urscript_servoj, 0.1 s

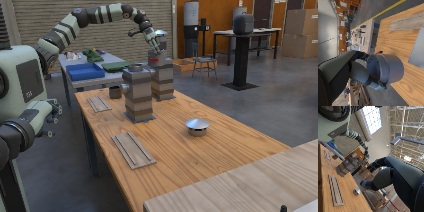R joints 123 115 68 120 35 -68 -114, 309 -287 294, 17 77 -62, 12 61 79, 36, tips 13 15 104, 20 64 106, 6 64 105, -8 34 55. L joints 147 48 25 66 31 -64 -133, 564 392 361, 41 6 -91, -15 99 -1, 74, tips 12 6 104, 20 -81 105, 5 -80 105, -9 -36 47. Torso joints 678. Base. Camera 561 -825 521, 0 94 -34, 100 -2 -4
servoj([2.1398, 2.0022, 1.1829, 2.0860, 0.6120, -1.1868, -1.9901]) # right
rq_move(140) # right
set_thumb([0.013, 0.015, 0.104]) # right
set_index([0.020, 0.064, 0.106]) # right
set_middle([0.006, 0.064, 0.105]) # right
set_ring([-0.008, 0.034, 0.055]) # right
servoj([2.5732, 0.8298, 0.4362, 1.1515, 0.5462, -1.1090, -2.3287]) # left
rq_move(21) # left
set_thumb([0.012, 0.006, 0.104]) # left
set_index([0.020, -0.081, 0.105]) # left
set_middle([0.005, -0.080, 0.105]) # left
set_ring([-0.009, -0.036, 0.047]) # left
set_torso([0.678])
set_base([0.000, 0.000, 0.0000])

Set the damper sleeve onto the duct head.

set_index([0.020, 0.065, 0.106]) # right
set_ring([-0.008, 0.034, 0.054]) # right
servoj([2.6295, 0.7835, 0.3050, 1.0620, 0.5087, -1.3604, -2.4574]) # left
rq_move(70) # left
set_thumb([0.013, -0.017, 0.106]) # left
set_index([0.019, -0.067, 0.106]) # left
set_middle([0.004, -0.067, 0.105]) # left
set_ring([-0.009, -0.037, 0.047]) # left
set_base([0.000, 0.000, 0.0001])
